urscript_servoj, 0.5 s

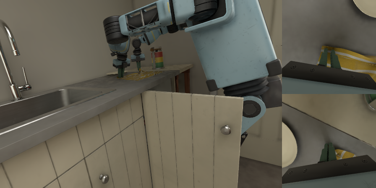R joints 118 14 -123 60 103 -70 95, 634 -179 940, 11 -14 -98, -79 -61 0, 2. L joints 102 19 -95 77 70 -66 47, 622 70 929, 36 -10 -93, -28 -96 0, 11. Torso joints 468. Base. Camera -97 839 1064, 57 -78 -26, -82 -56 -12
servoj([2.0523, 0.2522, -2.1416, 1.0520, 1.8026, -1.2153, 1.6553]) # right
rq_move(250) # right
servoj([1.7833, 0.3356, -1.6594, 1.3430, 1.2206, -1.1549, 0.8143]) # left
rq_move(229) # left
set_torso([0.468])
set_base([0.000, 0.000, 0.0000])

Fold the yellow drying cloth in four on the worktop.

servoj([2.0520, 0.2513, -2.1415, 1.0504, 1.8029, -1.2159, 1.6554]) # right
rq_move(251) # right
servoj([1.7783, 0.3365, -1.6596, 1.3366, 1.2184, -1.1497, 0.8083]) # left
